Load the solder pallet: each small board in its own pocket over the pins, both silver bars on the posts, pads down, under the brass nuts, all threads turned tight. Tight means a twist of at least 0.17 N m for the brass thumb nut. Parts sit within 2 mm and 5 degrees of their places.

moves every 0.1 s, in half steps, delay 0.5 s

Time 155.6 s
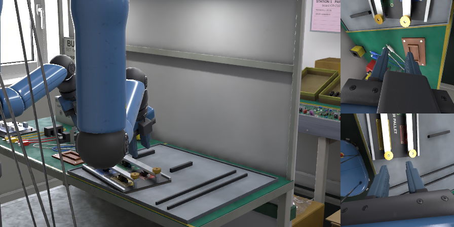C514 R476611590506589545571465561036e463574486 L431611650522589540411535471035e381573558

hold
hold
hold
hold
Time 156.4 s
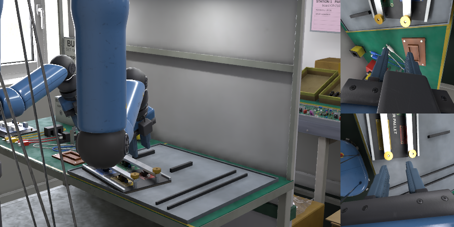C514 R476611590506589545571465561036e463574486 L431611650522589540411535471035e381573558

hold
hold
hold
hold
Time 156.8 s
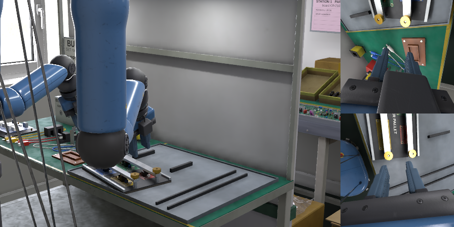C514 R476611590506589545571465561036e463574486 L431611650522589540411535471035e381573558

hold
hold
hold
hold
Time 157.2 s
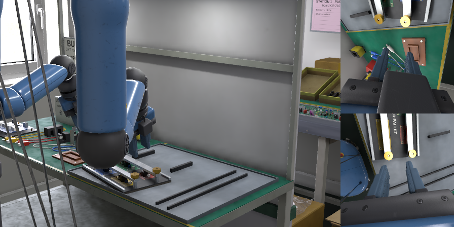C514 R476611590506589545571465561036e463574486 L431611650522589540411535471035e381573558

done
